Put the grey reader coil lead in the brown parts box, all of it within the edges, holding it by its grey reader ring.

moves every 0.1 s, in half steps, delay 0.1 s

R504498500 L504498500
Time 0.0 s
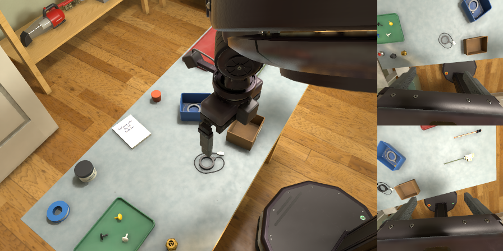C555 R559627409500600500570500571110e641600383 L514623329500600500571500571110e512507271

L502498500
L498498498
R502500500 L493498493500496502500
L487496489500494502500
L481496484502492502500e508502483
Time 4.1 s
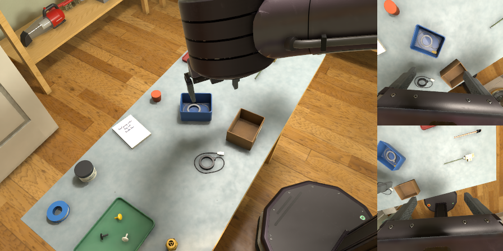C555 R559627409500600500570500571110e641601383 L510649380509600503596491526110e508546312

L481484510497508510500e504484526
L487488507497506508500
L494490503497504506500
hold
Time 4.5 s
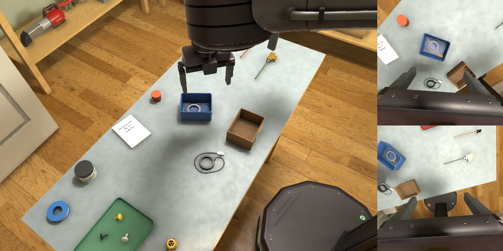C555 R559627409500600500570500571110e641600383 L505645383501600500598499520110e509542317

L502498500
hold
hold
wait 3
L506496499
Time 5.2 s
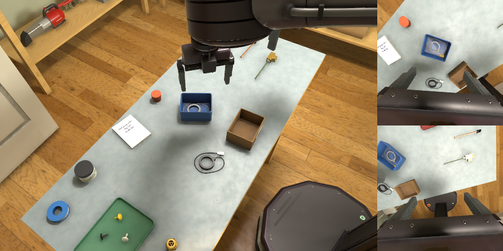C555 R559627409500600500570500571110e641600383 L504645383500600500598500519110e509542318

hold
hold
hold
L502504504502500500460
L499512510502500500460
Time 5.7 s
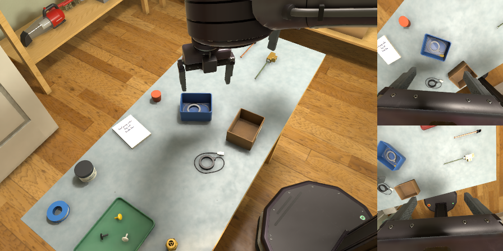C555 R559627409500600500570500571110e641600383 L505645383500600500598500519110e509542318

L494524518502500502460
L492538523504500502500
L489554529508500503460
L487562531510500503460
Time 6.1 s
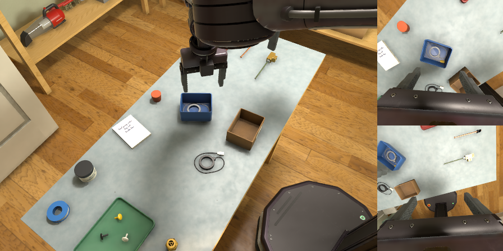C555 R559627409500600500570500571110e641600383 L503652388499600503598500519083e510545321

L492558525508500503460
L497548516506500503460
L499534506
L502520502
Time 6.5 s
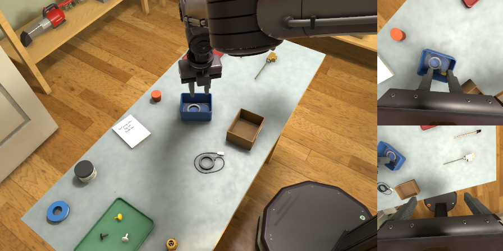C555 R559627409500600500570500571110e641600383 L500665393498600507598500519026e515553327

hold
L502500500
hold
hold
L504510498500496500500
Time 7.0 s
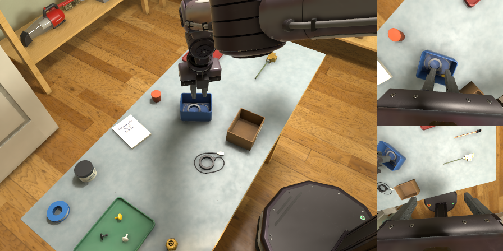C555 R559627409500600500570500571110e641600383 L500666393498600508598501519022e516555328

L504524496500492500500
L504542496
L502554498
L502552500
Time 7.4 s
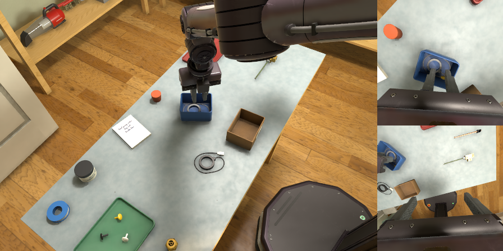C555 R559627409500600500570500571110e641600383 L500672393498600507597500522022e519558330

L502540500
L504526498
L504516498
L502508498
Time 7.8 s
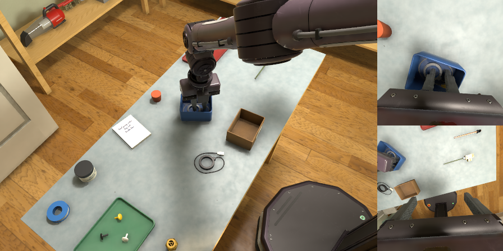C555 R559627409500600500570500571110e641600383 L500682393498600507597500522022e526565335

hold
hold
hold
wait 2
L504496496
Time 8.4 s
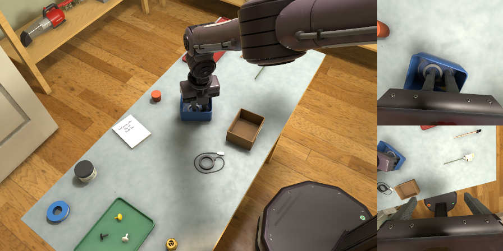C555 R559627409500600500570500571110e641600383 L500684393498600508597500522022e527566336

hold
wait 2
L502496496500500500478
hold
hold
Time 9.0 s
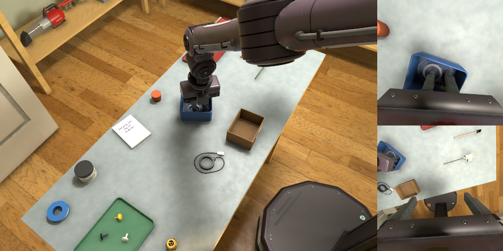C555 R559627409500600500570500571110e641600383 L500683393498600508598500522022e527566335

hold
hold
hold
L504494498
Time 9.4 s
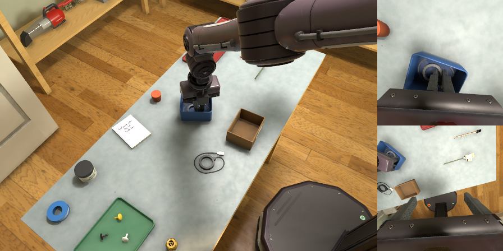C555 R559627409500600500570500571110e641600383 L500683393498600508598500522008e527566335

L504486498
L502472498e482478494
L502456498
L502438496
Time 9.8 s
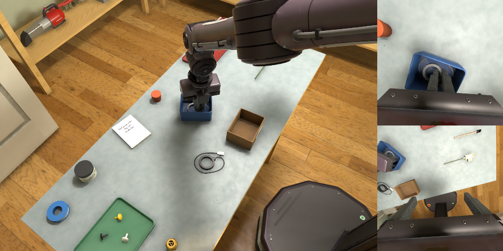C555 R559627409500600500570500571110e641601383 L500682393498600508597501522008e524563334

L502422498500496500500
L502408498500494500500
L504402498500494498500
L504398498500492498500e472444479
